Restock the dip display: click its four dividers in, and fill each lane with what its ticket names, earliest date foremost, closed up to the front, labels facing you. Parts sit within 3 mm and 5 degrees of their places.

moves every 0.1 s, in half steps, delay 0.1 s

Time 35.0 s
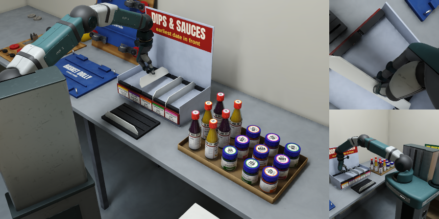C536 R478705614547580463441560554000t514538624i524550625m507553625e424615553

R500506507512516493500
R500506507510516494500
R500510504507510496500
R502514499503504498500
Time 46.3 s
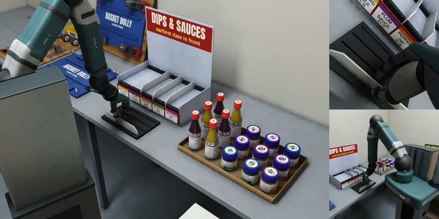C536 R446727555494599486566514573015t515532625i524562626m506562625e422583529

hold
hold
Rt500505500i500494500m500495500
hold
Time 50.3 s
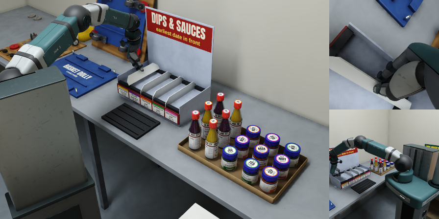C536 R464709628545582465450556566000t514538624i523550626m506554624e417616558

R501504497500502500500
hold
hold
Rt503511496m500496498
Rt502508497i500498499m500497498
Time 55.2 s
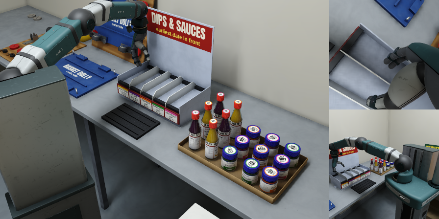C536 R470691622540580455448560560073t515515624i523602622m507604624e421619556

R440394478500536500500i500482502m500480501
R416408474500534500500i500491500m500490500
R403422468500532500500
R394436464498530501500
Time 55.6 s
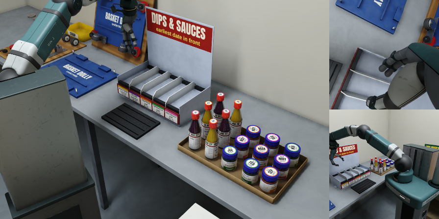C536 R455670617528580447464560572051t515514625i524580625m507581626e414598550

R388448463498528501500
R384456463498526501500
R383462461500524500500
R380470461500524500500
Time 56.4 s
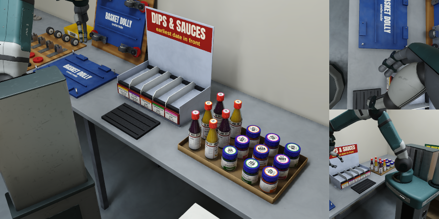C536 R404654599507580441492560580051t515514625i524580625m507580626e388568527

R387490464500516500500
R401494469500512500500
R421496473498508501500
R454498486
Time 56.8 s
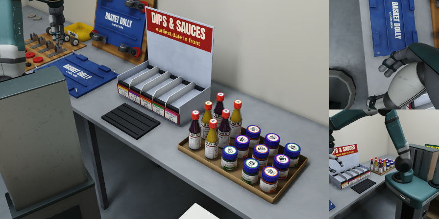C536 R382652592500580440500560580051t515514625i524580625m507580626e380563517

R485500498500502500500
hold
hold
hold
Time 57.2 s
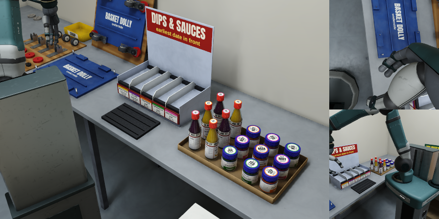C536 R378651591499580440501560580051t515514625i524580625m507580626e379562515

B500500497
B500500491
B500500484
B500500478
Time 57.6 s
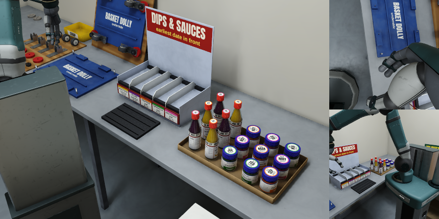C536 R380651591498580440502560580051t515514625i524580625m507580626e379562515

B500500472
R502500499 B500500466
B500500460
B500500455
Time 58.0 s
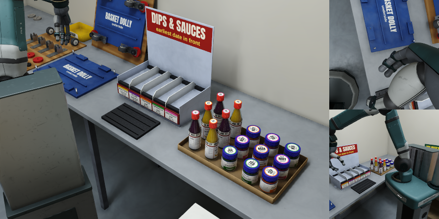C536 R390651591493580440509560580051t515514625i524580625m507580626e382562515

B500500450
B500500445
B500500440
R503500501 B500500435
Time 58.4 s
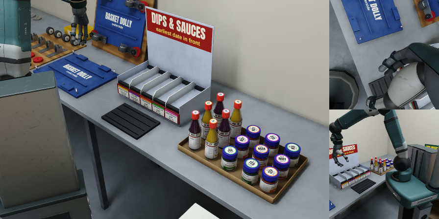C536 R408651589484580442521560577051t515514625i524580625m507580626e389562515

B500500431
B500500427
B500500424
B500500422
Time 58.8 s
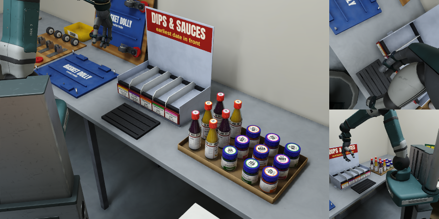C536 R432651581472580447537560571051t515514625i524580625m507580626e397563514

B500500419
B500500417
B500500415
B500500415
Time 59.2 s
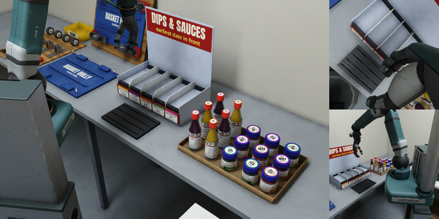C536 R457651567460580455553560560051t515514625i524580625m507580626e406563510

B500500413
B500500413
B500500414
B500500415
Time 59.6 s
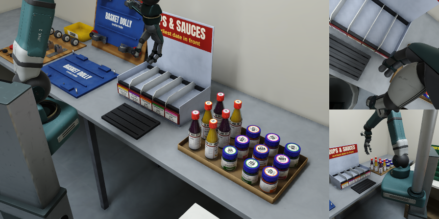C536 R478651546450580467567560544051t515514625i524580625m507580626e415563504

B500500416
B500500417
B500500420
B500500423
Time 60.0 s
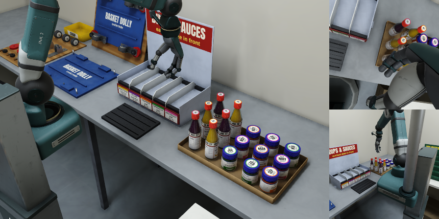C536 R493651520443580480576560526051t515514625i524580625m507580626e421563495

B500500426
B500500429
B500500433
B500500437
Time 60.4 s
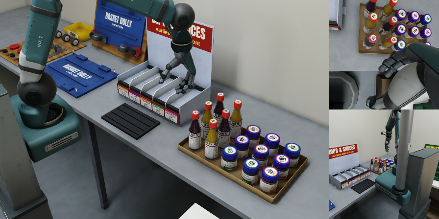C536 R500651496440580493580560509051t515514625i524580625m507580626e425563487

B500500442
B500500447
R498500501 B500500453
B500500458
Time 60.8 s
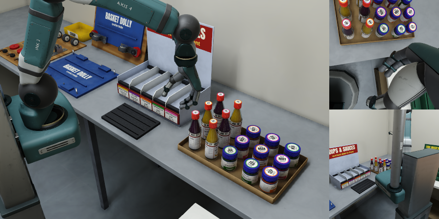C536 R503651476440580503580560496051t515514625i524580625m507580626e427563480

B500500463
R501500502 B500500469
B500500475
B500500482
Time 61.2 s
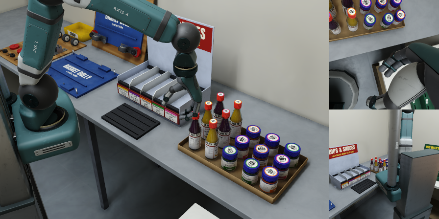C536 R502651464441580510579560487051t515514625i524580625m507580626e427562475

B500500488
B500500494
B503500493
B511500484
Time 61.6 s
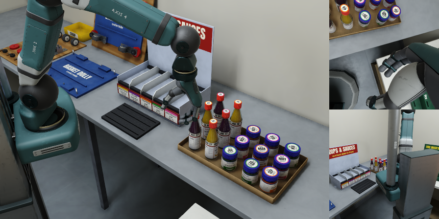C536 R502651460441580511579560485051t515514625i524580625m507580626e427562473

B521499469
B531499455
R504502500 B538498444
B544497435
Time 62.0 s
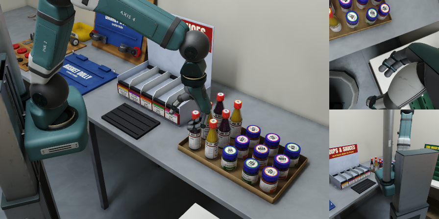C536 R509651452443580517577560477051t515514625i524580625m507580626e435562472

R501500497 B548497428
B549497428
B548497428
B546497432
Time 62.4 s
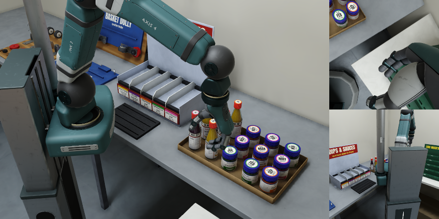C536 R522652431448580529570560461051t515514625i524580625m507580626e452562468

B541497439
B534498450
R498500501 B525499464
B516499478
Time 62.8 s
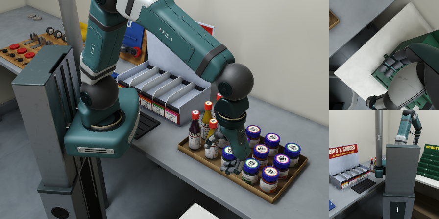C536 R528652413453580538562560450051t515514625i524580625m507580626e467562460

hold
R499498503
hold
hold
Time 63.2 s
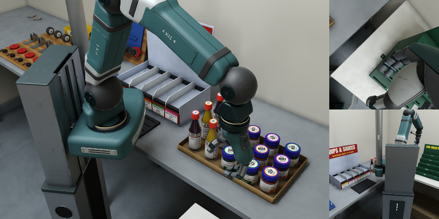C536 R529651411454580539561560448051t515514625i524580625m507580626e471563458

hold
R514502543500480500500 B500500500
R525502588500460500500
R535500615500446500500
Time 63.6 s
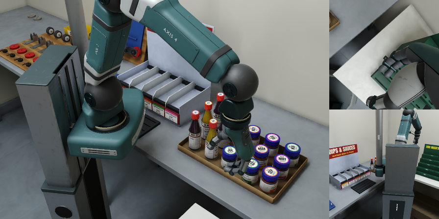C536 R531652416451580534566560454051t515514625i524580625m507580626e470562460

R538504624500440500500
R537506627500438500500
R536508628501436502500
R536508628500436500500
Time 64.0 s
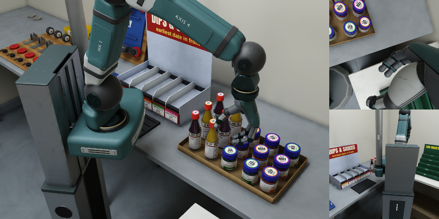C536 R538653442441580510579560487051t515514625i524580625m507580626e470561468

R536510628500436500500
R533512627500436500500
R533514627500438500500
R533516627500438500500
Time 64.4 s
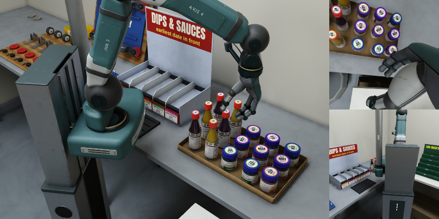C536 R545655468443580481576560525051t515514625i524580625m507580626e473561474

R533520627500440500500
R532524626500442500500
R532526626500442500500
R531530624500444500500
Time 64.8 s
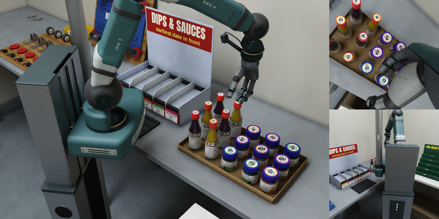C536 R553659494456580459558561555051t515514625i524580625m507580626e481564482

R532534621501446497500
R528542616501450497500
R526550613500452500500
R525562599500456500500
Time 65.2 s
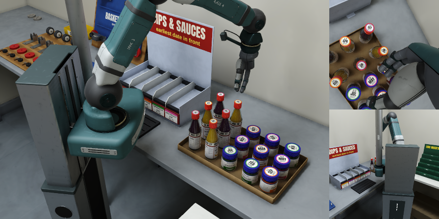C536 R560667518475580445533560573051t515514625i524580625m507580626e491570493

R523572584502462499500
R514572557502472499500
R507564531502480499500
R502538511502488499500
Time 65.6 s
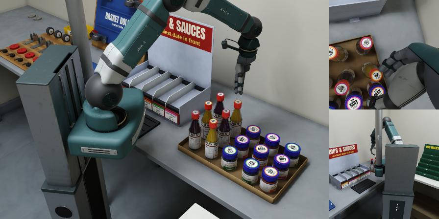C536 R564682534489579440513561578051t515514625i524580625m507580626e500580504

R501514502
hold
hold
R500530500
